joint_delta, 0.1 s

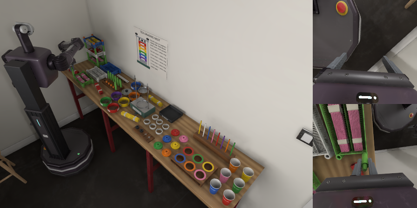R joints 95 0 -114 71 -69 12 110, 511 25 884, 0 -1 -100, -79 62 -1, 19. L joints 8 20 -120 29 3 -8 117, 74 294 393, 0 0 -100, 0 100 0, 110. Torso joints 747. Base. Camera -1198 -1250 2101, 73 16 -66, 21 -98 0

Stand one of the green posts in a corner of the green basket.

R500500500500500500500515 B500500500
